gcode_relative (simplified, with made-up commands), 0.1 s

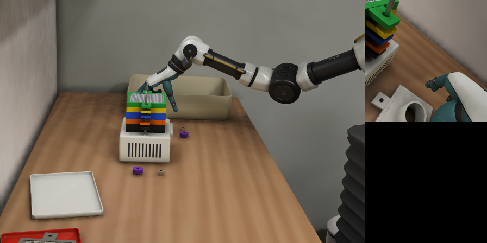R 587 -572 79, 0 0 -100, 98 -19 0, 96, tips 16 -14 123, 24 105 124, 6 108 125, -10 41 74, -22 39 72. Base. Camera 948 1263 623, -23 -93 -30, -97 22 5

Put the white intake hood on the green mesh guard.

G4 P0
